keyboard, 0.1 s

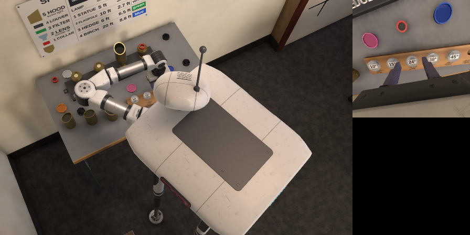R -18 1631 924, 0 100 0, 90 0 44, 55. Base. Camera 1719, 4 91 41, 100 -5 0

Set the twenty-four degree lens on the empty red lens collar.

> d2 f5 s3
